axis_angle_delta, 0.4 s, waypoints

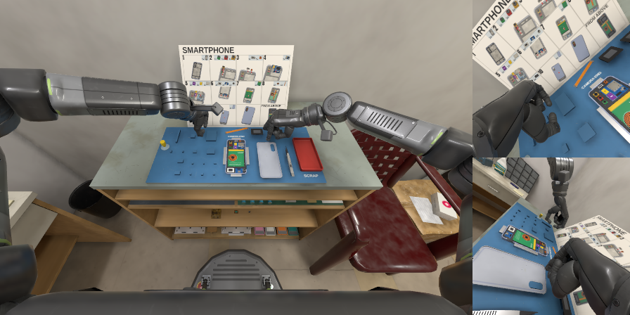R 507 -120 65, 9 33 -94, 25 91 34, 0, tips 21 44 80, 17 48 125, 6 43 74, -10 40 66, -22 38 60. L 545 119 66, 1 0 -100, -99 15 -1, 7, tips 18 -30 106, 18 -60 107, 6 -44 74, -10 -40 65, -21 -39 59. Base. Head 0 50. Camera 90 -1 494, 61 0 -79, 0 -100 0

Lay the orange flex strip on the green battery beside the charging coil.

right position: 0.0 0.0 0.0; thumb: 0.1 0.0 0.0; index: 0.0 0.1 0.0; middle: 0.0 0.0 0.0; ring: 0.0 0.0 0.1; little: 0.0 0.0 0.0
left position: 2.3 -4.5 0.0; rotation: 0.00 -0.01 1.00 19.8; gripper: 0.5; thumb: 0.0 -0.3 0.0; index: -0.1 0.1 0.0; middle: 0.0 0.0 0.0; ring: 0.0 -0.1 0.0; little: 0.0 -0.1 0.0
base: 0.0 0.0 0.0
head: -0.1 -0.1
